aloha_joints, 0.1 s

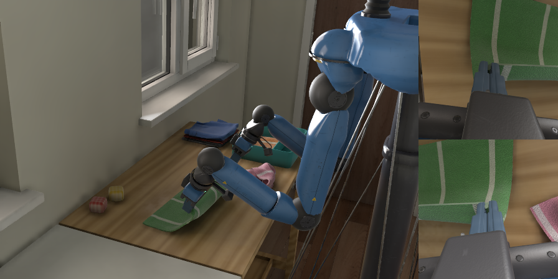R joints -29 0 127 1 -98 26, 441 -8 106, 40 25 -88, 11 -97 -22, 4. L joints 28 -1 128 25 -110 -19, 439 308 106, 41 -24 -88, -9 -97 22, 4. Torso joints 601. Base. Camera -154 1469 875, 39 -84 -39, -90 -43 4
[0.497, -0.021, 2.238, 0.441, -1.915, -0.329, 0.04, -0.513, -0.008, 2.221, 0.018, -1.719, 0.454, 0.05, 0.601, 0.000, 0.000, 0.000]

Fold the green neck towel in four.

[0.520, -0.049, 2.275, 0.438, -1.942, -0.337, 0.02, -0.534, -0.027, 2.252, 0.011, -1.757, 0.479, 0.03, 0.601, 0.000, 0.000, 0.000]
